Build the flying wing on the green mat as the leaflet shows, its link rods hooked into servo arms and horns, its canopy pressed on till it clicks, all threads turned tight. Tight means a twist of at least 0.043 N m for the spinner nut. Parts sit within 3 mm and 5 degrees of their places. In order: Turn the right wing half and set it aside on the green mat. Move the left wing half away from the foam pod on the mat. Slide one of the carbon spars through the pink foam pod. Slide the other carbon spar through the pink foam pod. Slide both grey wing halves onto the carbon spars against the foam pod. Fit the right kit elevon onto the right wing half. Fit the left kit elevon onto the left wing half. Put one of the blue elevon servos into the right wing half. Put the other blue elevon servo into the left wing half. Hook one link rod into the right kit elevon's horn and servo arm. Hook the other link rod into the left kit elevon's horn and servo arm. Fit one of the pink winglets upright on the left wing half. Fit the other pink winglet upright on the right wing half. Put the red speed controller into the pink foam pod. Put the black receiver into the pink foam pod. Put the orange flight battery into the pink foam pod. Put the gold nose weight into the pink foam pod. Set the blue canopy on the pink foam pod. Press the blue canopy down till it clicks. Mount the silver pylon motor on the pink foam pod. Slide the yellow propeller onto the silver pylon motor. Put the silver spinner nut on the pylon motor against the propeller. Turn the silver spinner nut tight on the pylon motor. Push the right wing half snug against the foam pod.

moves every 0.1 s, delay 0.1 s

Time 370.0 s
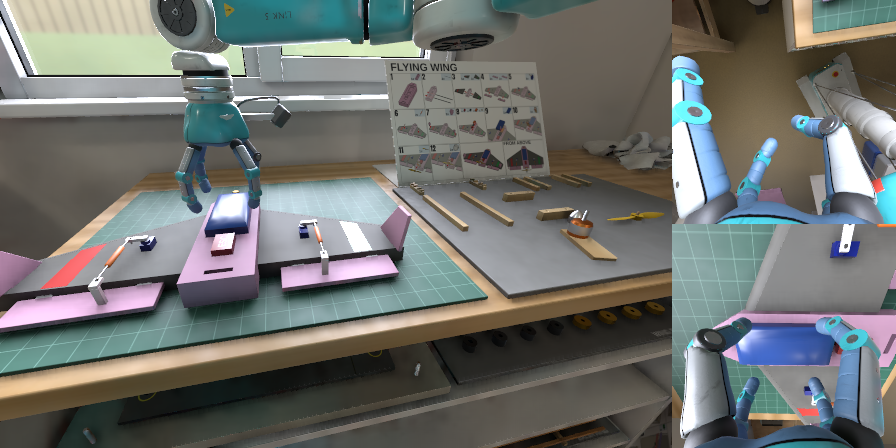C528 R458536348500600501448501415091t500448623i552500623m500553623r448500623e529479333 L401508253501600499564501577026t500520623i596500608m500481623r407500611e380431188 E464528

Rt500512500i489500500m500488500r511500500
Ri489500500r512500500
Ri488500500m500488500r512500500
Rt500507500i488500500m500488500r512500500
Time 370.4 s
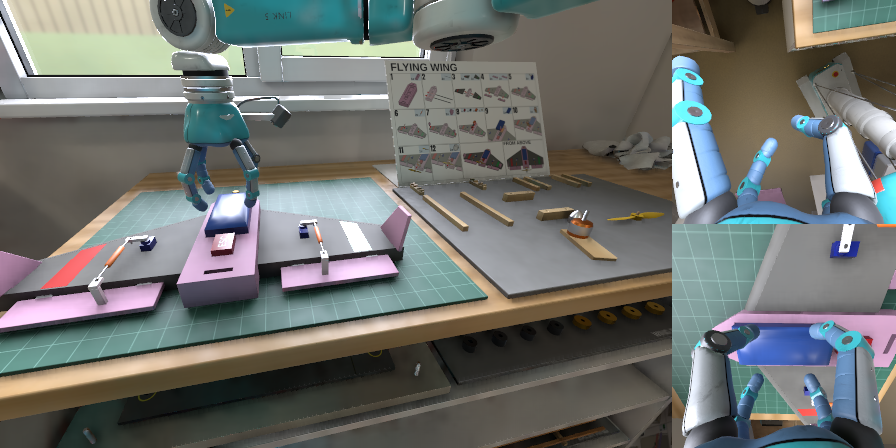C528 R458536348500600501448501415071t500458623i543500623m500543623r457500623e529479333 L401508253501600499564501577026t500520623i596500608m500481623r407500611e380431188 E464528

Rt500512500i488500500m500488500r512500500
Rt500512500i487500500m500488500r512500500
R500498499500500501500t500512500i492500500m500492500r508500500
Rt500504498i493500498m500493498r507500498
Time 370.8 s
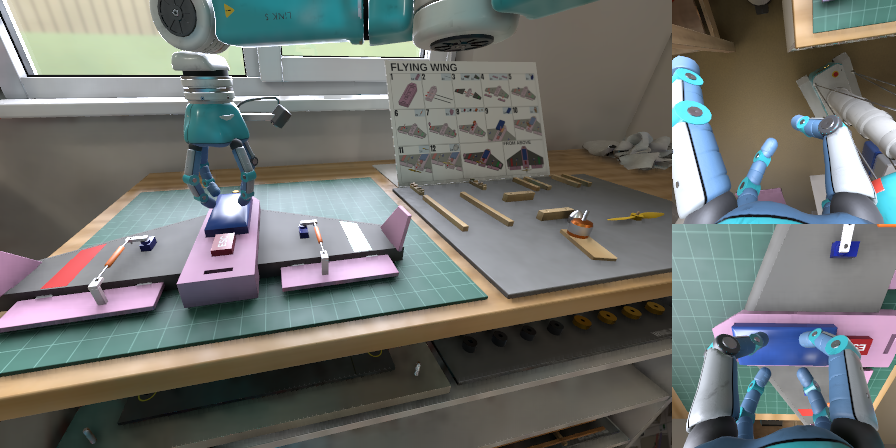C528 R458536348500600501448501415046t500470624i529500624m500529623r471500624e529479333 L401508253501600499564501577026t500520623i596500608m500481623r407500611e380431188 E464528

Rt500503500i496500500m500497500r504500500
R501499500t500503499i495500499m500496499r504500499
Rt500504499i495500499m500496499r504500499
Rt500501500i498500500m500499500r502500500
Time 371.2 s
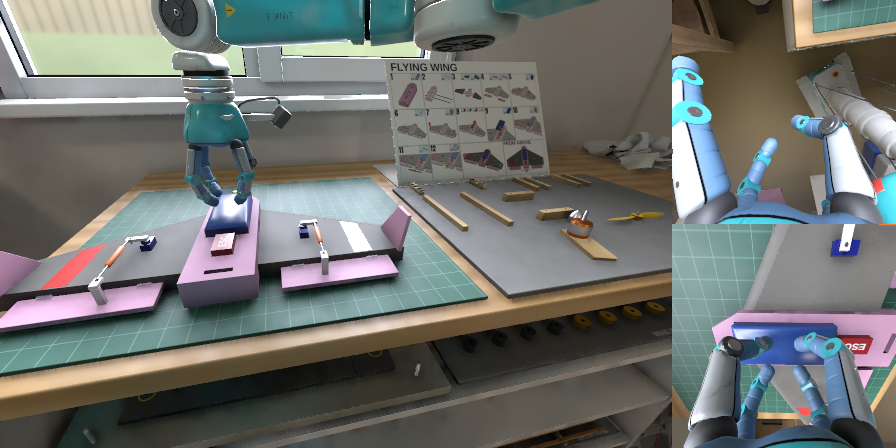C528 R457536348499600501448500415035t500476623i523500623m500524623r476500623e529479333 L401508253501600499564501577026t500520623i596500608m500481623r407500611e380431188 E464528

Rt500502500i496500499m500496499r504500499
Rt500500501i499500500m500499500r501500500
R500502499i502500501m500501501r498500501
R500506499
R501508499t500499500i503500501
